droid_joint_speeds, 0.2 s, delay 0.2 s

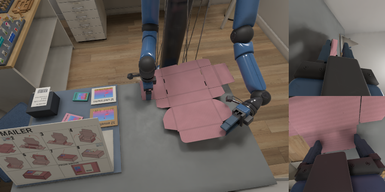R joints 11 -7 112 0 -104 -101, 381 -274 15, 0 0 -100, 100 -1 0, 94. L joints 0 26 52 83 -59 -27, 683 29 102, 49 -85 -21, -21 -35 91, 36. Torso joints 695. Base. Camera 848 -333 761, -50 4 -86, 13 99 -2

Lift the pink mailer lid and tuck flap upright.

[0.00, -0.01, 0.01, 0.00, 0.00, 0.00, 0.00, 0.02, -0.24, 0.46, 0.26, -0.13, -0.31, 0.62, 0.000, 0.000, 0.000, 0.00]
